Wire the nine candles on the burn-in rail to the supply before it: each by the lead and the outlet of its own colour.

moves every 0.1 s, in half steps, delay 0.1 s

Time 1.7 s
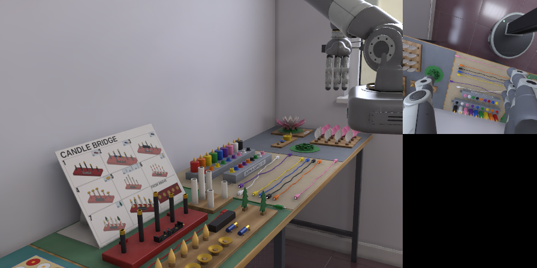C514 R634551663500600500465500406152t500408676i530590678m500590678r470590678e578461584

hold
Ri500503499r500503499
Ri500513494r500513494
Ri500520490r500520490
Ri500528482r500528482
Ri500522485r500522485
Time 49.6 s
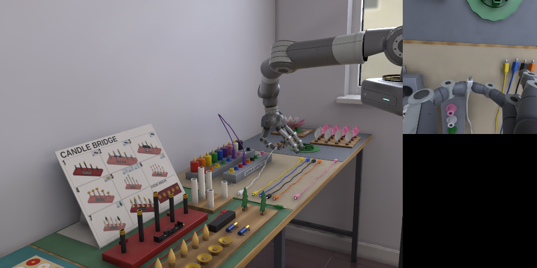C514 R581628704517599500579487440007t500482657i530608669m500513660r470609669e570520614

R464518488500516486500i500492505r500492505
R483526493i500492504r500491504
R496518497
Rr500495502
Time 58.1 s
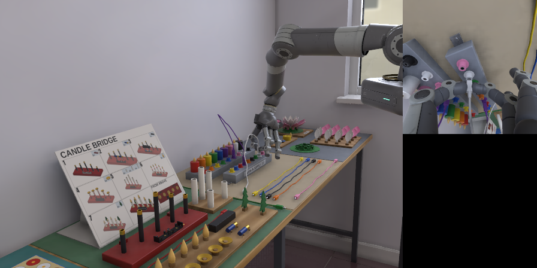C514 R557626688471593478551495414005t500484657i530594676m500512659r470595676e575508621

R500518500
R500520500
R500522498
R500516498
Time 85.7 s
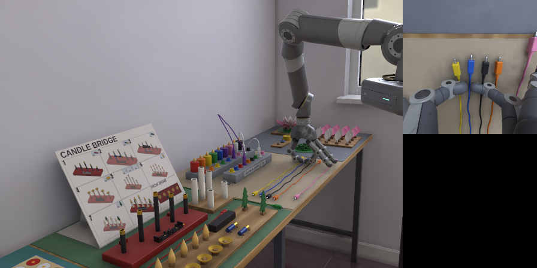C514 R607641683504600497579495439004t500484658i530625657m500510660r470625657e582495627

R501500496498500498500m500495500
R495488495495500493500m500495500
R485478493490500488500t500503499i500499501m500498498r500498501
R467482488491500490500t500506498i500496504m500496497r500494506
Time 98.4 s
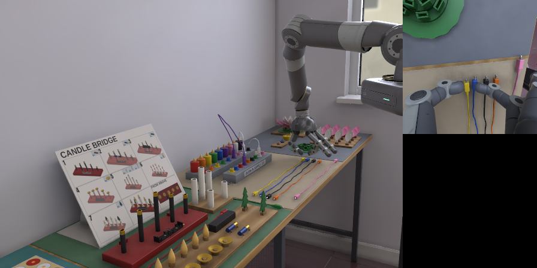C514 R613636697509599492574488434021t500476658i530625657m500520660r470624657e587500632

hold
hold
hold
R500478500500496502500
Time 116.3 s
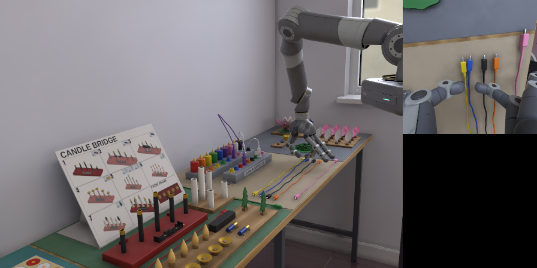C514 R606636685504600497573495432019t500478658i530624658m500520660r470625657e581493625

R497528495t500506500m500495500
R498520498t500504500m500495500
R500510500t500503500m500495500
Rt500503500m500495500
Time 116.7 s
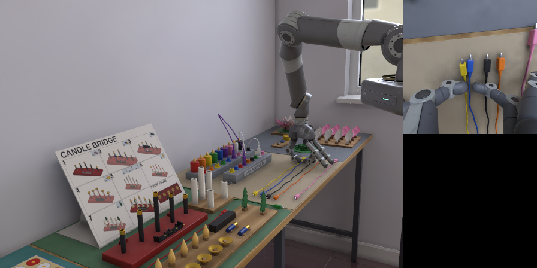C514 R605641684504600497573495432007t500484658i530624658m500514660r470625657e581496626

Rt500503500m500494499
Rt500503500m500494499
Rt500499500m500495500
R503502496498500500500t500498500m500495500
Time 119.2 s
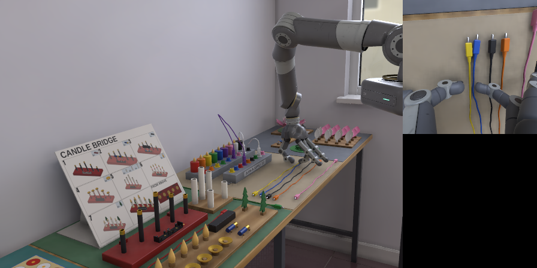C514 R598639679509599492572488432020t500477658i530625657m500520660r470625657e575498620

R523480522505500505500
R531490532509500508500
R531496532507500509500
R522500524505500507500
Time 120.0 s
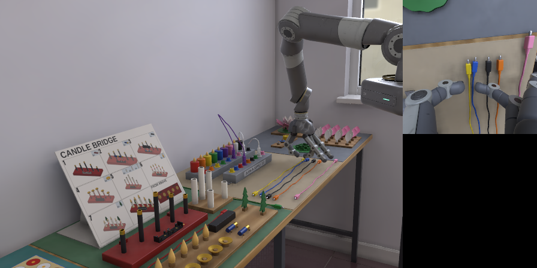C514 R605636687502600498573497432019t500478658i530625657m500520660r470625657e582493626

R504498489498502498500
R506498479496504497500
R505500483
R501500494
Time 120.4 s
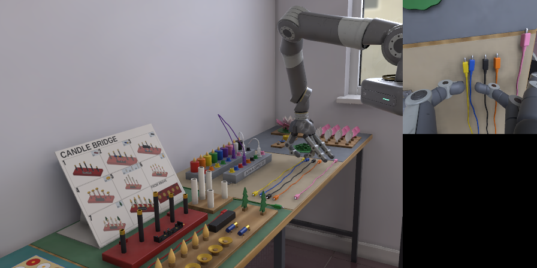C514 R606635685503600496572495431019t500478658i530625657m500520660r470624657e581492625

hold
hold
hold
R500516500t500504500m500495500
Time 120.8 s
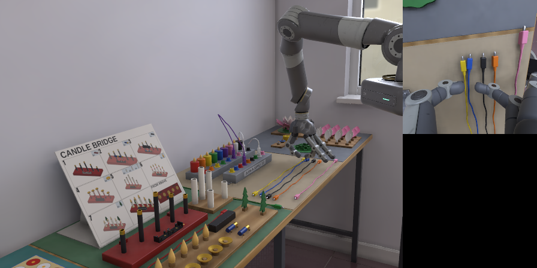C514 R606635684503600496572495431019t500478658i530625657m500520660r470624657e581492625

R498530500
R498528500t500504500m500495500
R500520500t500504500m500494499
Rm500495500
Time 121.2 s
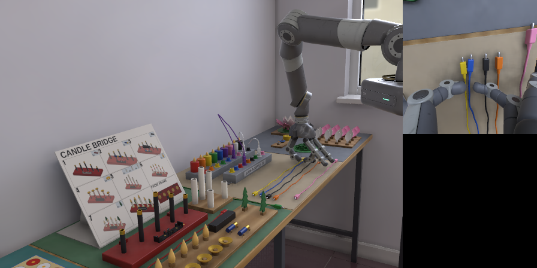C514 R606640684504600496572495431011t500481658i530625657m500515660r470624657e581496626

Rt500503500m500495500
R500504498500502498500t500503500m500495500
Rt500504501m500495500
R503502496500500500500t500499501m500495500
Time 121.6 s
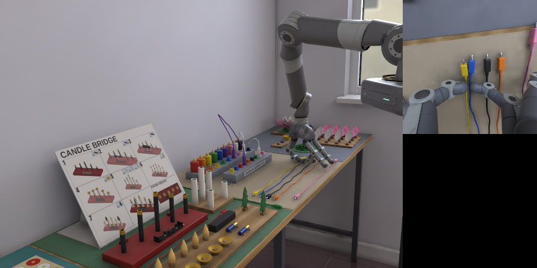C514 R605641684504600497571495430003t500484657i530625657m500510660r470624657e581497626

R503500496498500500500m500495500
R497492493493500495500t500501500i500499500m500498499
R490482490490500490500t500504499i500497503m500496497r500497502
R474482483491500490500t500507497i500493506m500493495r500493506
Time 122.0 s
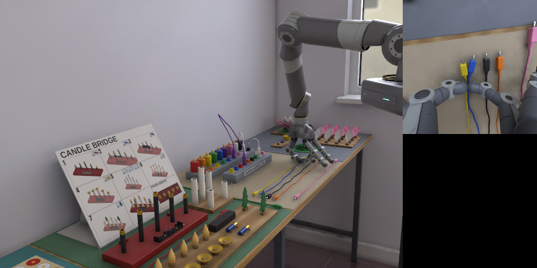C514 R605640684505600494571492430000t500483658i530624657m500505660r470624657e580497625

R465490478i500493506r500490508
R469504481i500491507r500492506
R480512488502500500500i500492506r500494504
R489510494t500502499i500494504m500499499r500497502
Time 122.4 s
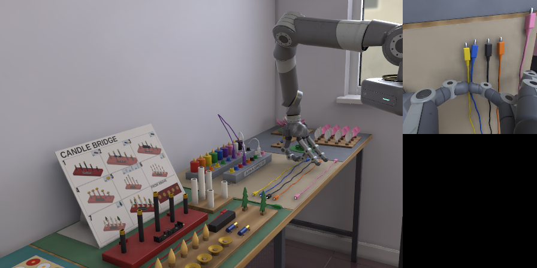C514 R599638680510599491571487430000t500486657i530614666m500505659r470612668e576498621

Rt500501499i500501499m500500499r500503498
Ri500505496r500508495
Ri500509494r500509494
Ri500505497m500499499
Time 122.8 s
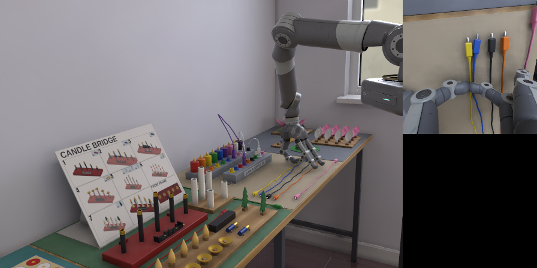C514 R598639679509599492571487430000t500486657i530606671m500506659r470609670e575498620

Rt500498500i500505496m500503500r500506495
Rt500494501i500505496m500510501r500508493
Rt500491501i500508494m500514501r500509492
Ri500511491
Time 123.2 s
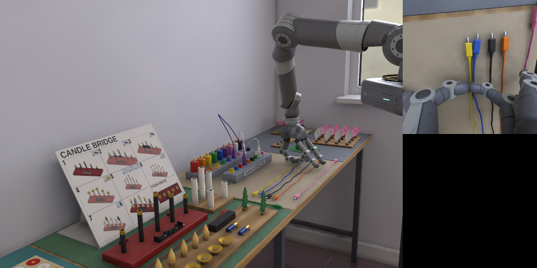C514 R598639679509599492571487430001t500484657i530612667m500509659r470614666e575498620

Ri500510492r500508493
Rt500499500m500502500
Rr500507494
R502498500i500503497
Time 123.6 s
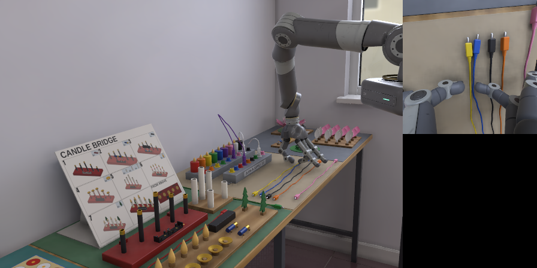C514 R598639679509599492571487430020t500477658i530622660m500520660r470619662e575498620

R505488505500500502500
R510476510502500502500i500502498r500504496
R523480522505500505500i500504497
R533492532509500508500
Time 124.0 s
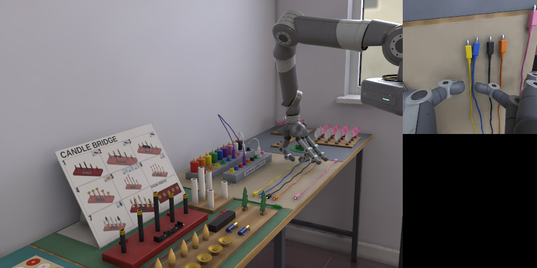C514 R599637680508599492571489430019t500478658i530622660m500520660r470623659e576496620

R531498532507500507500i500502498r500504496
R522498524505500507500
R510498512
hold
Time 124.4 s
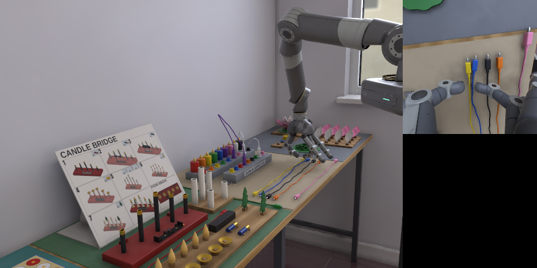C514 R605636687503600497571496430019t500478658i530625657m500520660r470622660e582493626

hold
R507514495498504498500t500505500m500495500r500503497
R514528490499508496500
R510528491m500495500
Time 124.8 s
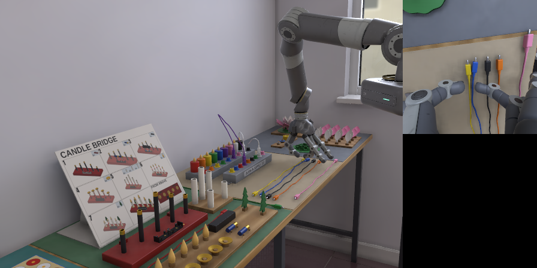C514 R606637687503600497570496429018t500478658i530625657m500519660r470622659e582494626

R502518498500502500500t500504500m500495500r500503497
R502510500m500495500
Rm500495500
R505508497t500501502m500495500
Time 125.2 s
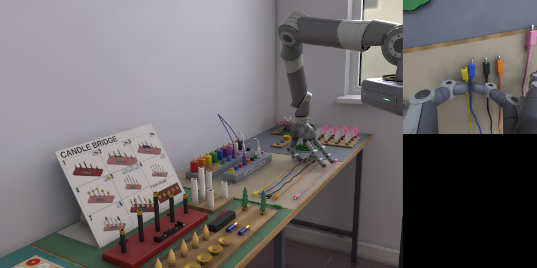C514 R606640686504600497569495428005t500485656i530625657m500513660r470621660e582497627

Rt500502502m500495500
Rm500495500
R502504498498500500500t500502502m500494500
R499494496493500495500t500502502
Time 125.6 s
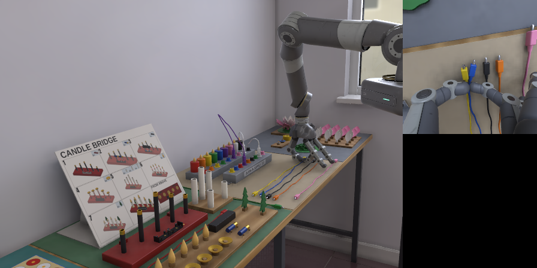C514 R606641686504600497569495428000t500487656i530625657m500508661r470621661e582497627

R493484493488500490500t500503502m500495499
R476484486490500490500t500504500
R463490480t500505500
R467504480t500505499
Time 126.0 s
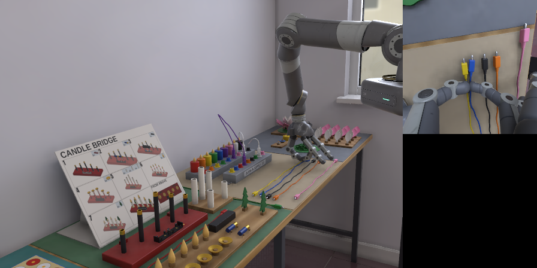C514 R604638684509599491568487428000t500488659i530625657m500507663r470621661e579499624

R478512486502500502500t500505499
R491510494t500500499m500499497
Rm500499497
hold
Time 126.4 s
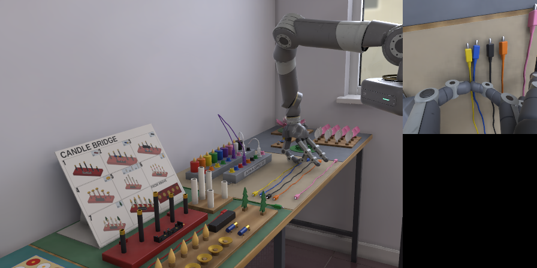C514 R599640681509599491568488428000t500490659i530625657m500509663r470621661e577499622

R500500500t500501498i500498502m500496496r500503497
Ri500496504
Rt500498499i500497503m500499497r500504497
Rt500492500i500499500m500507499r500505496
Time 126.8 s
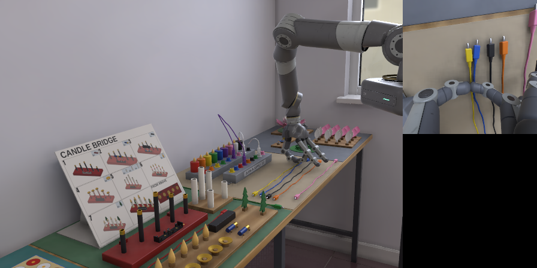C514 R599640681509599491568488428000t500489657i530623659m500509661r470620662e577499622

Rt500488501i500503497m500512499
Rm500511500
hold
Rr500502498
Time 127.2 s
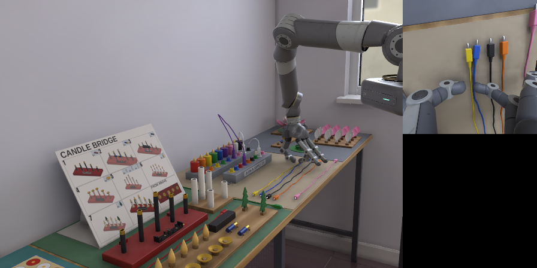C514 R599640681509599491568488428017t500479658i530621660m500519660r470623658e577499622

Rt500499500i500505496
R500498500
R503486505502500500500i500503497
R510476510504500503500e511472506
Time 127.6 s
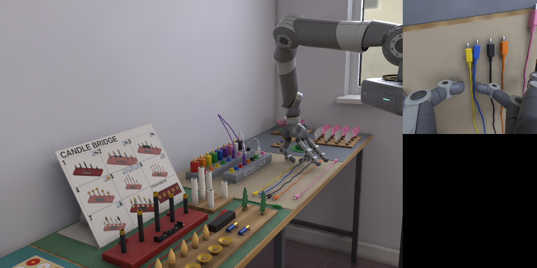C514 R599639681509599491568488428020t500477658i530625657m500521660r470623659e577499622

R525480522505500505500m500499500
R535490532507500507500
R531496530507500507500
R523500520505500505500
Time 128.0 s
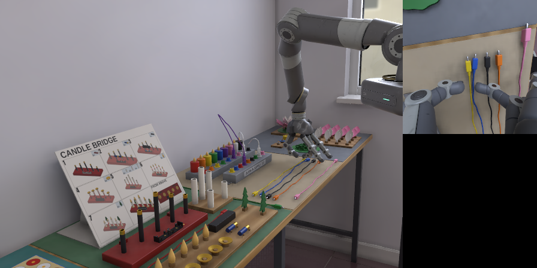C514 R605635687504600496569494427020t500477658i530625657m500520660r470623659e581494625

R512500510
hold
hold
hold
R500500490500504500500
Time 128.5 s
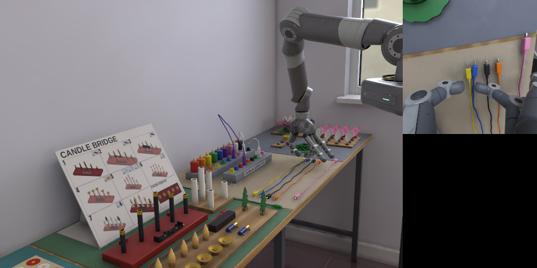C514 R607636689503600497569496428019t500477658i530625657m500520660r470623659e583494628

R499500482500508500500
R497498481498508498500
R496498485498506498500
hold
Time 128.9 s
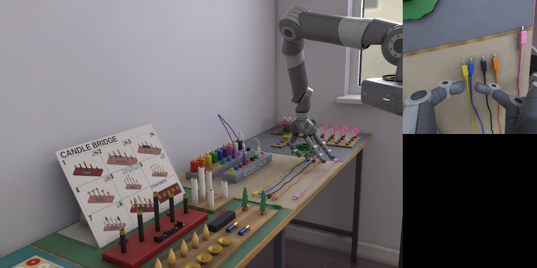C514 R607635686503600497565495425019t500477658i530625657m500520660r470623659e582493626

hold
hold
hold
hold
R500482500500510500500
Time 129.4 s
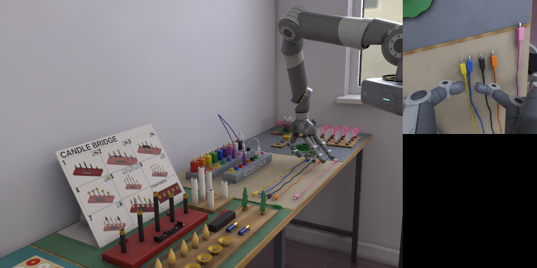C514 R606635685504600496565495424019t500477658i530625657m500520660r470623659e582493626

R500458498500524502500
R498430498502538502500
R498410498502550500500
R496400497502558500500
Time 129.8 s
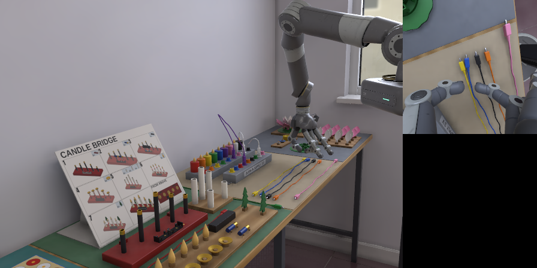C514 R606627685502600497551496414019t500477658i530625657m500520660r470623659e582486623

R494406489502560500500
R481424470502564500500
R462448451500566500500
R443476427500568500500
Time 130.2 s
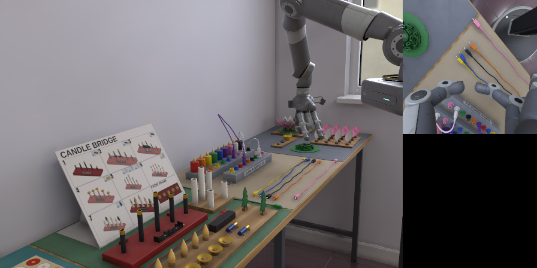C514 R604607682500600499506499400019t500477658i530625657m500520660r470623659e580471613

R436498412502568498500
R431510405502566498500
R429512405502564498500
R429510405500566498500
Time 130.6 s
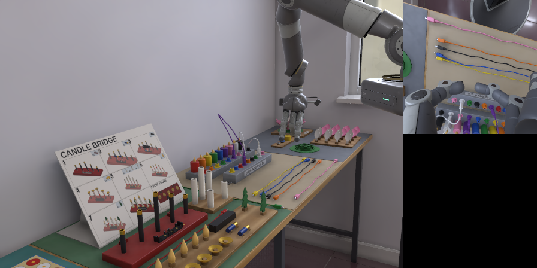C514 R590604664500600501455501411019t500477658i530625657m500520660r470623659e573466596

R431510405500566498500
R433512407500564498500
R432510409500562498500
R434510412500562498500
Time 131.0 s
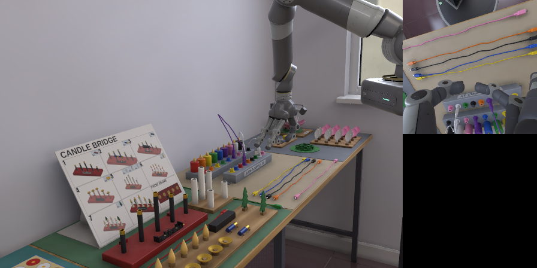C514 R575607643502600502417503444019t500477658i530625657m500520660r470623659e567465576

R435510414500562498500
R437510416498560498500e487518419
R437510416498560498500
R437510414498560498500
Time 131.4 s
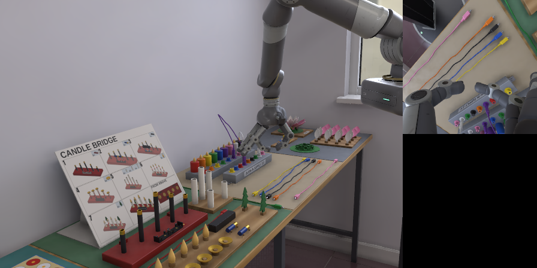C514 R560609624504600501401504488019t500477658i530625657m500520660r470623659e564467557

R437510414498560498500
R440516421498560498500e499526437
R449532432498554498500
R462548449498542498500
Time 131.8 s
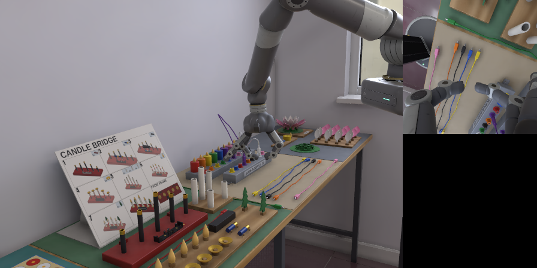C514 R547612605506600498406507534019t500477658i530625657m500520660r470623659e563471541

R477562470500522500500
R488570486
R495572493
R500562500
